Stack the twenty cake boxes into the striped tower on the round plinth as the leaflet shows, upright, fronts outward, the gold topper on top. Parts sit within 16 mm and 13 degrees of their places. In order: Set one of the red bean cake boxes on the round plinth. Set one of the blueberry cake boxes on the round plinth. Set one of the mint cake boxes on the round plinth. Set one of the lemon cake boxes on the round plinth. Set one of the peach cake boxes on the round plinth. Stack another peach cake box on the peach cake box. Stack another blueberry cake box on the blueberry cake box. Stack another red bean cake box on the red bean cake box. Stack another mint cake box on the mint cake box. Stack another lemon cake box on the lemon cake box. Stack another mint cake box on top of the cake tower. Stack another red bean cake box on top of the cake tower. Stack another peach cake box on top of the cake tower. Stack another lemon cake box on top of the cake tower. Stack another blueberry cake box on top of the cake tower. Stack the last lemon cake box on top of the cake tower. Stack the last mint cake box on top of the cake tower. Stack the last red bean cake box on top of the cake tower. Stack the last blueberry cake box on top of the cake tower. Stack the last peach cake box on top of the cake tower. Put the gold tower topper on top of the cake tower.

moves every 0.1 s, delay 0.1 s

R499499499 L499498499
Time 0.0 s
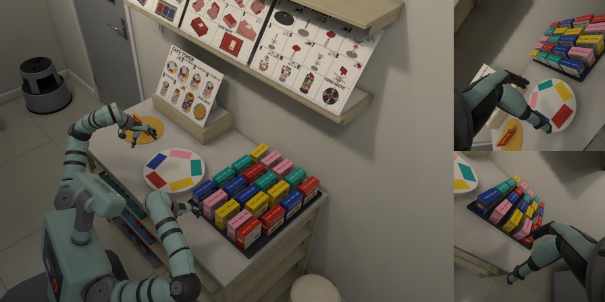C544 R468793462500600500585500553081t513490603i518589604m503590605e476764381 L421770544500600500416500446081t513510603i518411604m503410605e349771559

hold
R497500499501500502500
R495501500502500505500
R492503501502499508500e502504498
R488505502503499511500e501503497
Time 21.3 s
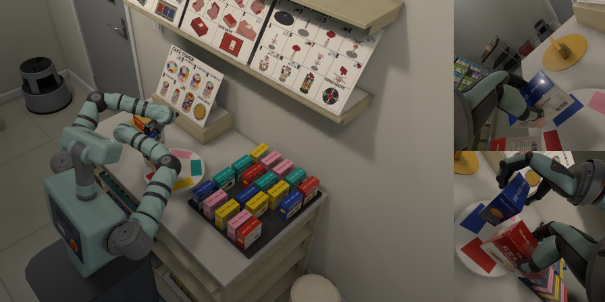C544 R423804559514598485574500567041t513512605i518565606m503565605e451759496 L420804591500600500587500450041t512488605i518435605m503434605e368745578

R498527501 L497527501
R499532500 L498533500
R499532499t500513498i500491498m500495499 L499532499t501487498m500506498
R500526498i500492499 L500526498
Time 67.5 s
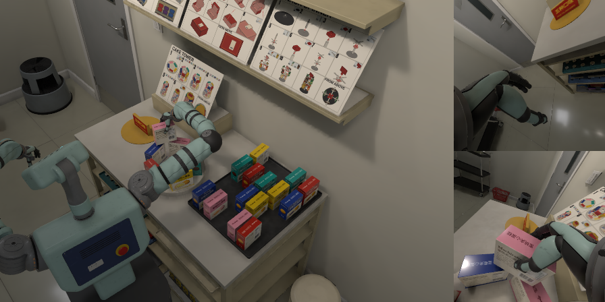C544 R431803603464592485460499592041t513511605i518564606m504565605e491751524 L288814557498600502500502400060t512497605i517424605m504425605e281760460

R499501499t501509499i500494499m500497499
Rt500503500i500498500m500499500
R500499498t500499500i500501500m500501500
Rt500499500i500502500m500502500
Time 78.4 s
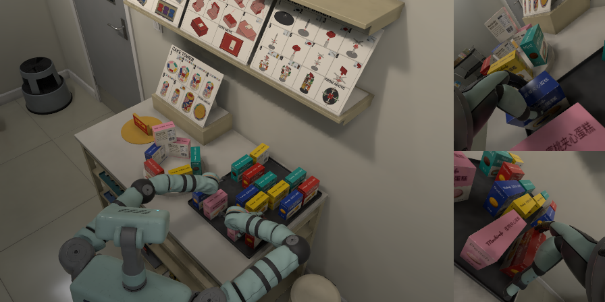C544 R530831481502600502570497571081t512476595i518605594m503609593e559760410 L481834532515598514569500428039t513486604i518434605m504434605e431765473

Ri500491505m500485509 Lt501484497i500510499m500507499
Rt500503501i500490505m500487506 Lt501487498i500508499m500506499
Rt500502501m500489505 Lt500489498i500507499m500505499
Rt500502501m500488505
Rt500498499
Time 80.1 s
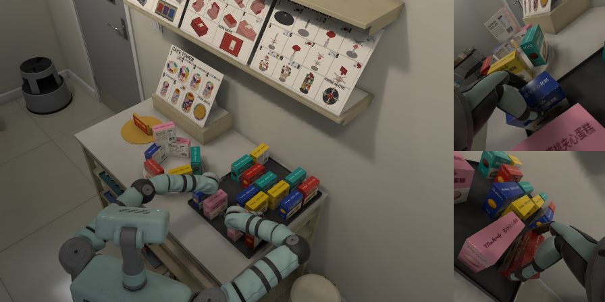C544 R531830481503600504570495571081t513502604i517597600m503601598e559760410 L481834533515598514569500428040t513487604i517434605m503434605e430765473

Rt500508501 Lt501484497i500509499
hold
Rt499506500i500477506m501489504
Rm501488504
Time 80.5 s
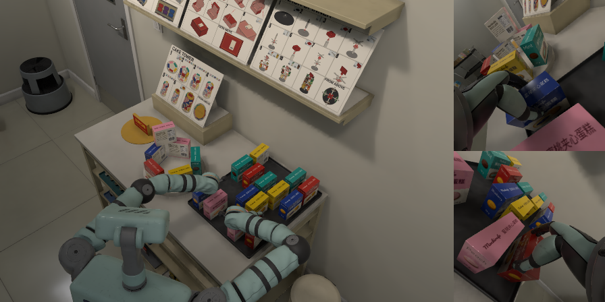C544 R531829481503600504570495571074t515510606i517595601m503599599e559760410 L481834533515598514569500428040t513487604i518434605m503434605e431765473

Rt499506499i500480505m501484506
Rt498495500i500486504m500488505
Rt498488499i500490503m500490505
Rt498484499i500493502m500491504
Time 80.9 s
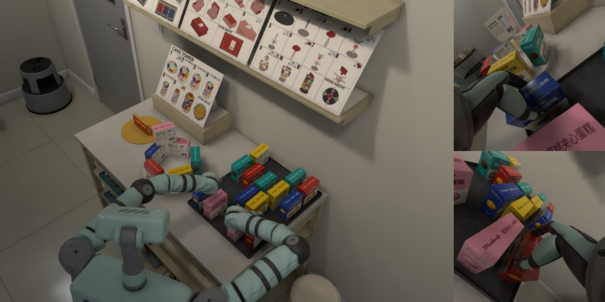C544 R531829481503600504570495571070t515512606i517592602m503598600e559759410 L481834533515598514569500428040t513487604i518434605m503434605e431765473

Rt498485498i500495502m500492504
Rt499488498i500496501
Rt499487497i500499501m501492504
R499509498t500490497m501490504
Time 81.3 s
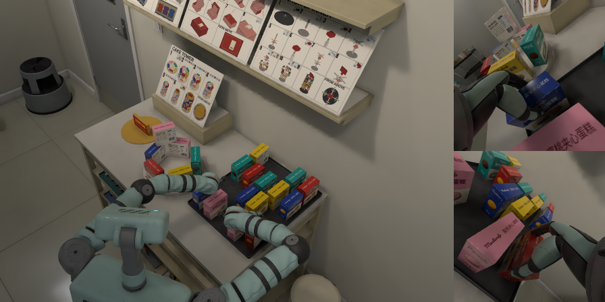C544 R530829481503600504570495571081t513495604i517593602m503600600e559759410 L481834532515598514569500428040t513487604i518434605m503434605e431765473

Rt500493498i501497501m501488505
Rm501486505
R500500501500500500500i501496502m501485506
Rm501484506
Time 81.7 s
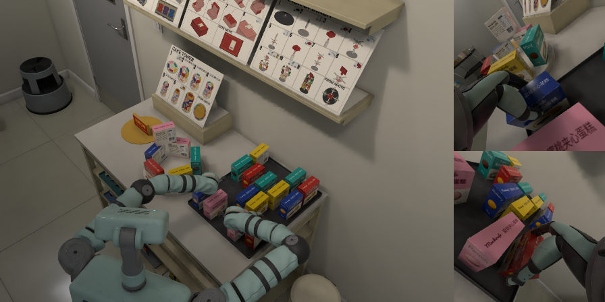C544 R531829481504600505570494571081t513487602i518593602m503599601e559759410 L481834532515598514569500428040t513487604i518434605m503434605e431766473

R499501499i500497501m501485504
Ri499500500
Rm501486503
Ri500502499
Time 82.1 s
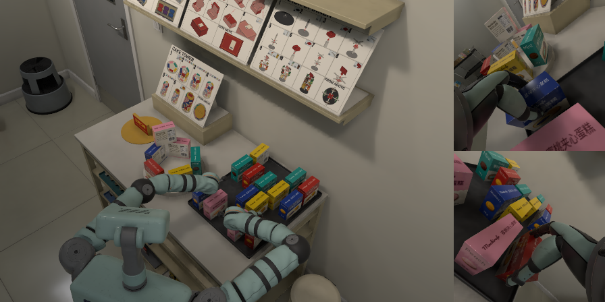C544 R531828481505600506570492571081t513487602i518592603m504595604e559759410 L481834533515598514569500428040t512487604i518434605m503434605e430765473

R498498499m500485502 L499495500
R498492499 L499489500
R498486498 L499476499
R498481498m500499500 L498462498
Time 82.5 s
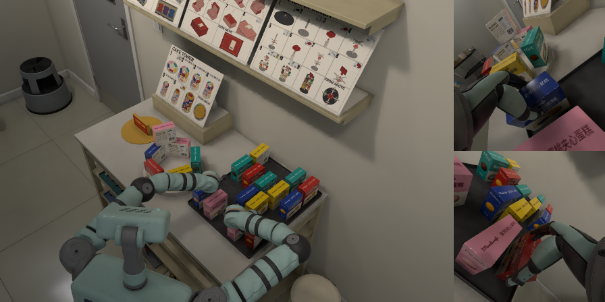C544 R531826482504600504570494571081t513487602i518592603m504581606e559757409 L481830533515598514569500428040t513487604i518434605m503434605e430762473

R498482498m500509499 L498454498
R499488499m500511498 L498452499
R499494500m500509498 L498455499
L498460500
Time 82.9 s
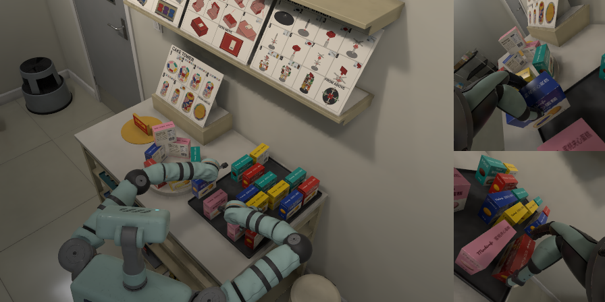C544 R531821481503600504570495571081t513486602i518592603m504590605e559755408 L481812533515598514569500428040t513487604i518434605m503434605e427753473

L499468500
L499474499
L498481498
L498487498
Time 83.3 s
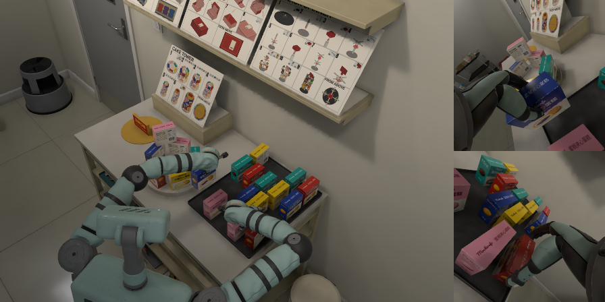C544 R531821481503600504570495571081t513486602i518592603m504593604e559755408 L481798533515598514569500428040t513487604i518434605m503434605e426746471

L498493499
hold
hold
hold
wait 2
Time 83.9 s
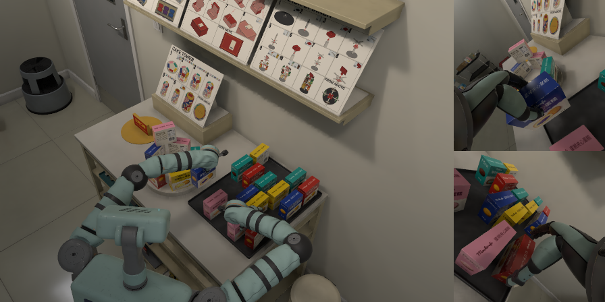C544 R531821481503600504570495571081t513487602i518592603m504593604e559755408 L481797533515598514569500428040t513487604i518434605m503434605e426745471

Rt500501501i500499501
Rt500502501i500498501m500498501
Rt500503501i500497501
Ri500497501m500497501
Rt500501501
Rm500499501
hold
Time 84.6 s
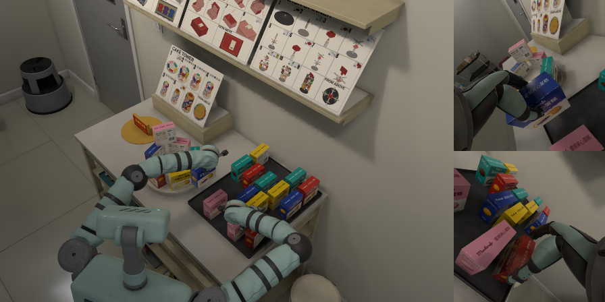C544 R531821481503600504570495571081t513489603i518589604m504590605e559755408 L481797533515598514569500428040t513487604i518434605m503434605e426745471

hold
B500501500
B501507498
B503516495
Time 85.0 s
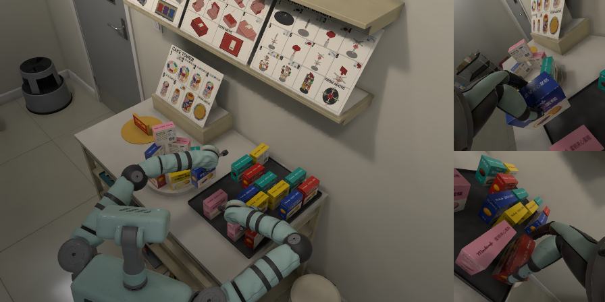C544 R531821481503600504570495571081t513489603i518589604m504590605e558755409 L481797533514598514569500427040t513487604i518434605m503434605e425745471

B504525492
B506533489
Lt501484497i499510498m501507498 B508541487
B509548485
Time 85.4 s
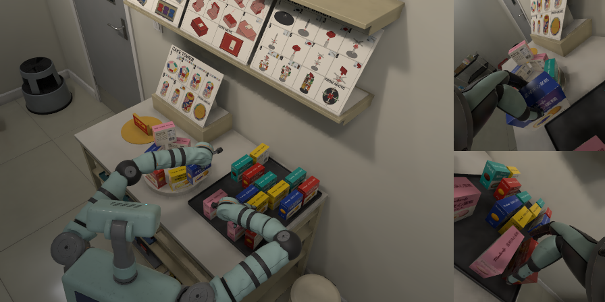C544 R523821485504600504572495569081t513489603i518589604m504590605e551755411 L475797538515598514567500426040t513487604i518434605m503434605e419745477

B510555482
L498498499t501483497 B511559481
Lt501482497 B511563480
B512566479
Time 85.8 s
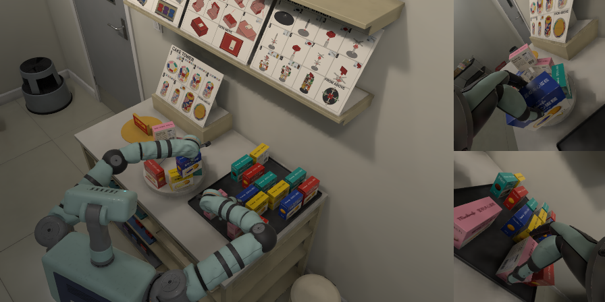C544 R508821494504600504576495565081t513489603i518589604m504590605e533755418 L463797549516598513563500422040t513487604i517434605m504434605e405746490

B512567479
B512566479
B512565479
B512563480
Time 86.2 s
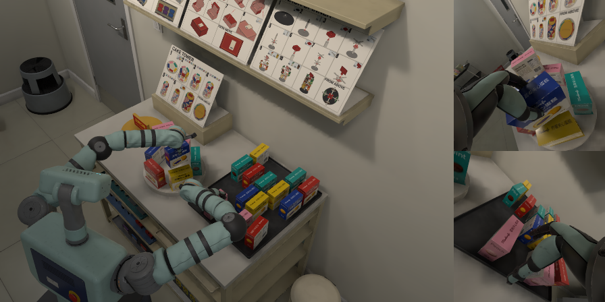C544 R488821506504600503580495559081t513489603i518589604m504590605e505755429 L448797565517598511557500418040t513487604i517434605m504434605e384746512

B511558482
B510553483
B508547485
B507540487
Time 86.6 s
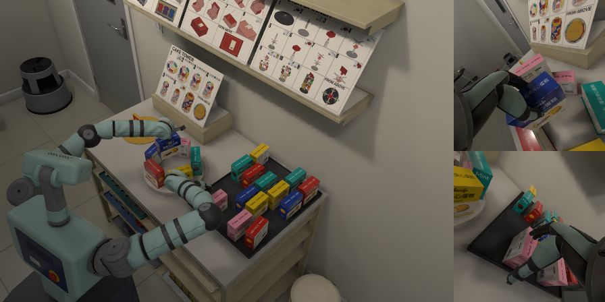C544 R475821516504600503583495555081t513489603i518589604m504590605e488755438 L437797577518598510552500415040t513487604i517434605m504434605e371745527

B506532490
B504523493
B502514496
hold
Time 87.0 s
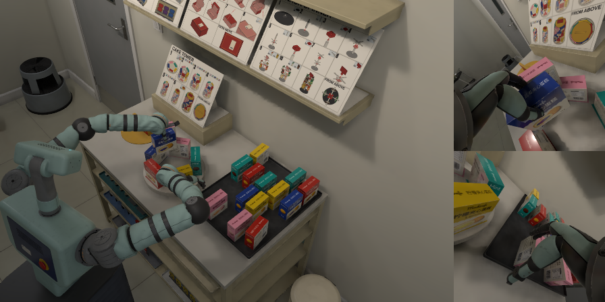C544 R469821521505600503585495553081t513489603i518589604m504590605e480755443 L432797583518598510550500414040t513487604i517434605m504434605e365745535

hold
hold
hold
hold
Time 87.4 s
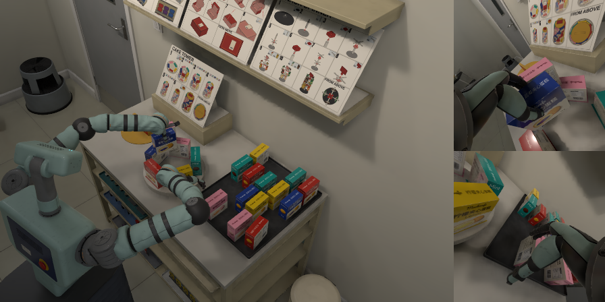C544 R470821521504600503585495553081t513489603i518589604m504590605e480755443 L433797582517598510550500414040t513487604i517434605m504434605e365745535

hold
hold
hold
hold
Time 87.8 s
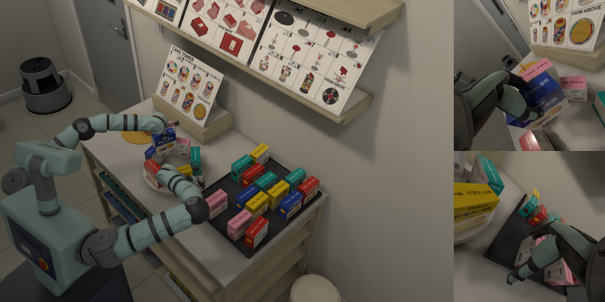C544 R469821521504600503585495553081t513489603i518589604m504590605e480755443 L433797582518598510550500414040t513487604i517434605m504434605e365746535

hold
hold
hold
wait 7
R506498495500504500500t500508501i500493501m500497499
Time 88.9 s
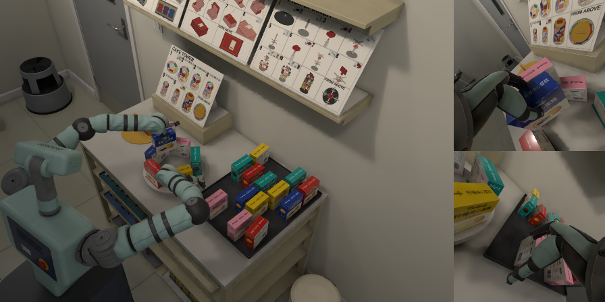C544 R469821521504600503585495553081t513489603i518589604m504590605e480755443 L433797582518598510550500414040t513487604i517434605m504434605e365746535

R515497490500508500500t500510501i500491501m500491499
R529497482500515500500i500492501m500488500
R542497474499523501500t500506500i500494500m500494500
R551496469499527501500t500505500i500495500m500494500
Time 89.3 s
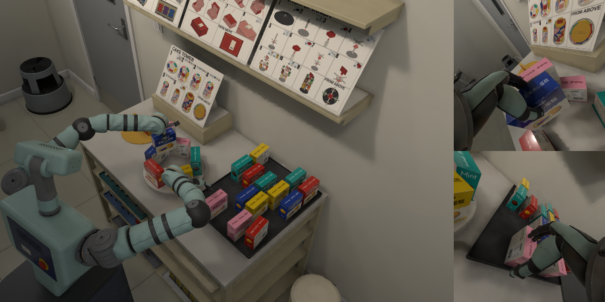C544 R480820515504600502593495537069t513499604i518580605m504580605e481754439 L433797582518598510550500414040t513487604i517434605m504434605e365746535

R555495467500529501500t500506500m500499500
R556495466500530501500t500513500i500492500m500495500
R556495466499530501500t500501500i500499500m500498500
R556495466499530500500
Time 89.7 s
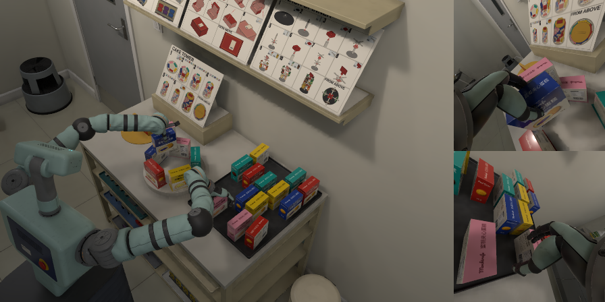C544 R507819499501600500599499489053t513509604i518572605m504576605e483753429 L433797582518598510550500414040t513487604i517434605m504434605e365746535

R554496467500529500500
R549496470500526500500
R542496474500522500500
R533496479500518500500
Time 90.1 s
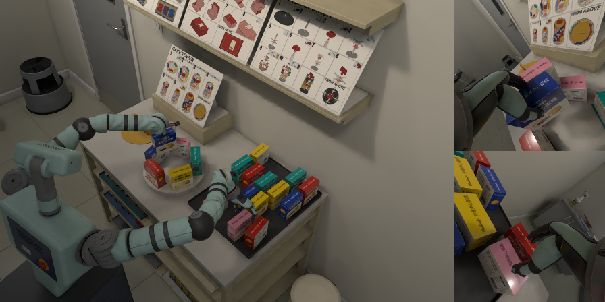C544 R528818488500600500589500455059t513504604i518575605m504576605e484755428 L433797582518598510550500414040t513487604i517434605m504434605e365745535

R525497484500514499500
R517497489500509499500t500499500e499502512
R509497493500506499500e499502509
R503497497e500503508
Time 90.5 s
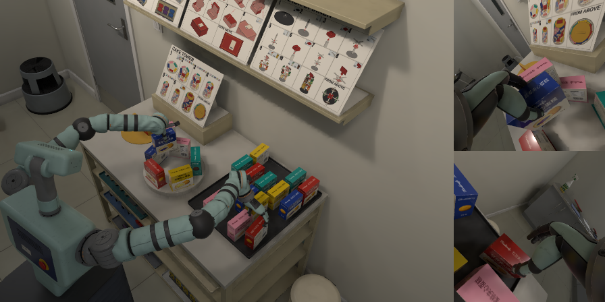C544 R539818482500600500578500438060t513503604i518575605m504576605e484756431 L433797582518598510550500414040t513487604i517434605m504434605e365745535

hold
hold
hold
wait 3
R497497499
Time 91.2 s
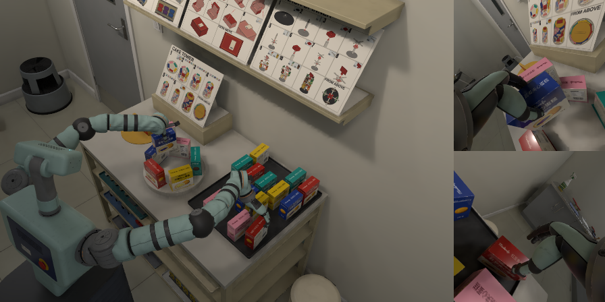C544 R539818482500600500578500438060t513503604i518575605m504576605e484756432 L433797582518598510550500414040t513487604i517434605m504434605e365745535

hold
hold
hold
R498504500t500502500i500499500m500498500
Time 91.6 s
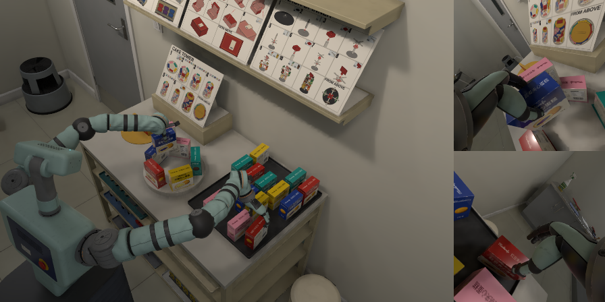C544 R539818481500600500578500438060t513503604i518575605m504576605e484756432 L433797582518598510550500414040t513487604i517434605m504434605e365745535

R498512500
R499520500
R499527499t500504500i500496500m500498500
R498526499t500506500i500491500m500492500
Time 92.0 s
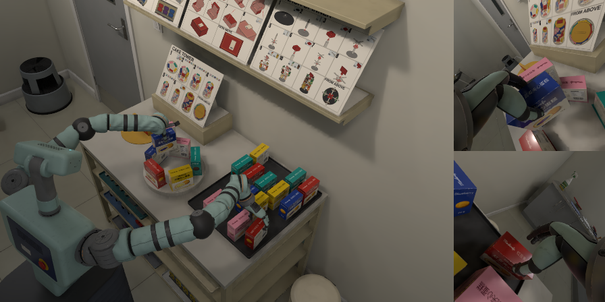C544 R539825482500600500578500438057t513505604i518574605m504574605e484759433 L433797582518598510550500414040t513487604i517434605m504434605e365745535

R498520500i500494500m500490500
R498513500500500500500t500505500i500495500m500495500
R498507499t500505500i500496500m500496500
Ri500497500m500499500
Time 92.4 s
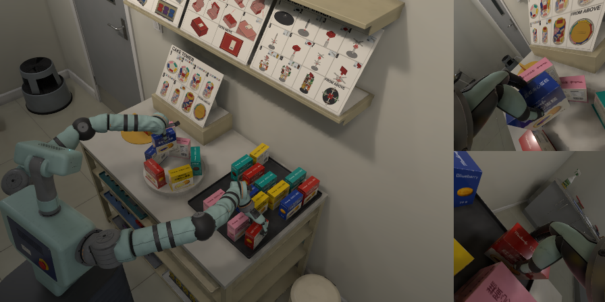C544 R539834482500600500578500438044t513510604i518566605m504566605e484764435 L433797582518598510550500414040t513487604i517434605m504434605e365745535

R498499499t501516498i500491499m500494499
Rt502527494i499484497m500491498
Rt502529493i499482496m500490497
Ri499482496m500488497 L498498499500501500500
R498496499t501525495i500483497m500489498 L496496499500505500500
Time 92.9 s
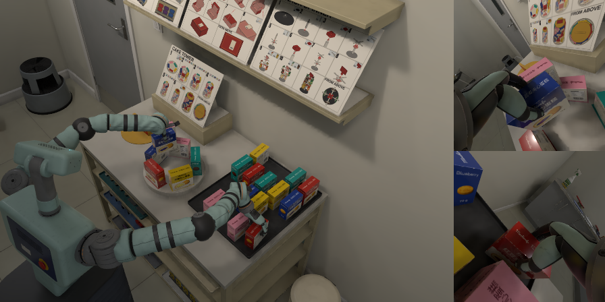C544 R539834482500600500578500438040t513513604i517564605m504565605e484764434 L433797582517598510550500413040t513487604i517434605m504434605e365745535

R498492499t501522495i500486497m500491498 L494493499500510500500
R498478500t501519497i500488498m500493499 L490490498500520500500
R498462500t501515498i500491499m500494499 L487486497500529500500
R497446500t500512498i500493499m500496499 L485482496499535500500
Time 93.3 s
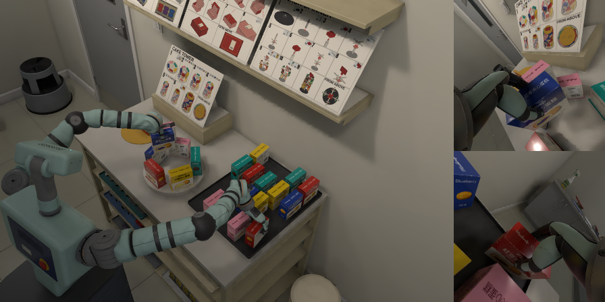C544 R539829482500600500578500438040t513512604i518564605m504565605e484762434 L431795582519598506529501404040t513487604i517434605m504434605e358741539

R497436500500499500500t500510499i500495499 L485481496499537500500t502483497i501509499m499506499
R494431502500497500500t500509499 L485481496499539500500
R489432507499495500500t501511499i499494499 L486482496499539500500
R479438515499489500500t501515498i499492499m500494499 L486482497500539500500
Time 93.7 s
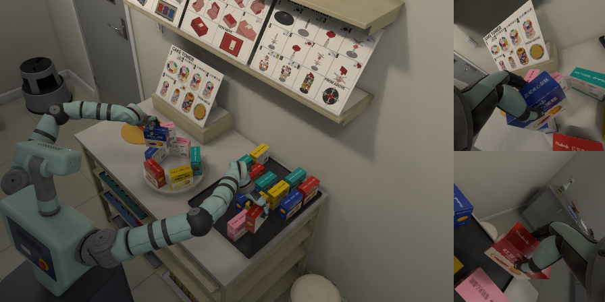C544 R536797483500600500581500441041t513511605i518564605m504565605e482749430 L425786579518598493466500406040t513487604i518434605m503434605e333739550

R468445522500482500500t501517498i499491499 L486482497500539500500
R460453527500478500500t501518497i500490498 L486482497499539500500
R455462530500475500500t501517497m500493498 L486482497499538500500
R454474531499474500500t501516497e493487505 L488483497500535499500
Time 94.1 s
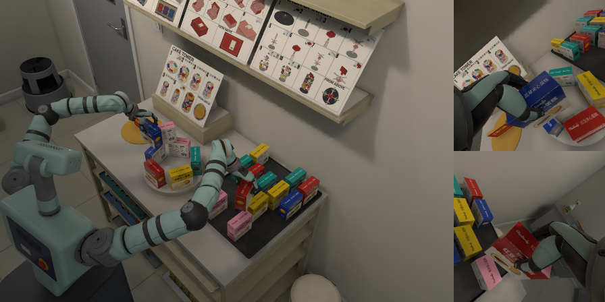C544 R520777494501600500595499470041t513512605i518564605m503565605e479740428 L419779577511598485420500441040t513487604i518434605m503434605e323745555

R455483531500475501500t500515498i500491499 L490485497500531499500
R455491531500475501500m500494499 L491488497499526500500e506508502
R455496531500474501500 L493490497499521500500
R454499531500474501500 L495492497499515500500
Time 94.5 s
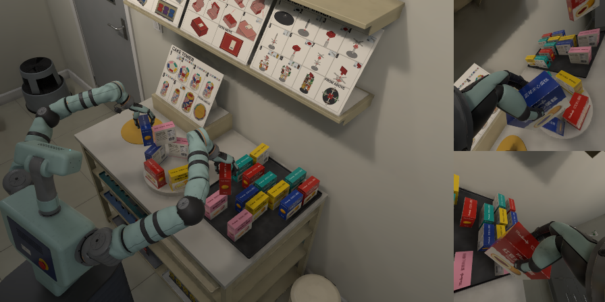C544 R501773508501600499600500508041t513511605i518564605m503565605e477737431 L415774576505598482403501477040t513487604i518434605m503434605e323749556

R454499531500474501500 L496494498500510500500
R454499532501474500500 L497496498500505500500
R454500532501474501500
R454500531500474501500 L499499499
